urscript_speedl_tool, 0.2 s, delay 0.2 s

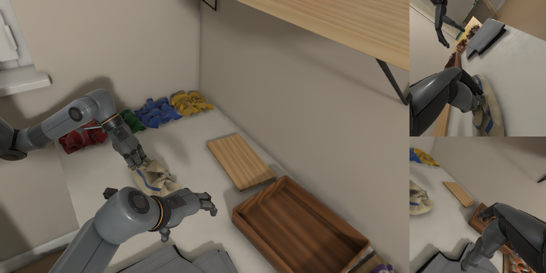R -30 574 382, 13 98 12, 73 -18 66, 96, tips 18 -13 122, 29 105 124, 6 107 124, -18 107 121. L -214 656 642, 18 98 12, -66 3 75, 0, tips 17 -43 121, 24 -56 125, 6 -54 124, -13 -50 121. Camera 740, 2 64 77, 100 -3 0

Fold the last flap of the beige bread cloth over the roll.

speedl(in_tool([0.000, 0.000, 0.000, 0.00, 0.00, 0.00]), a=5) # right
rq_move(0) # right
set_thumb([0.000, 0.000, 0.000]) # right
set_index([0.000, 0.000, 0.000]) # right
set_middle([0.000, 0.000, 0.000]) # right
set_ring([0.000, 0.000, 0.000]) # right
speedl(in_tool([0.003, 0.001, 0.003, 0.00, 0.00, 0.00]), a=5) # left
rq_move(254) # left
set_thumb([0.000, 0.000, 0.000]) # left
set_index([0.000, 0.000, 0.000]) # left
set_middle([0.000, 0.000, 0.000]) # left
set_ring([0.000, 0.000, 0.000]) # left
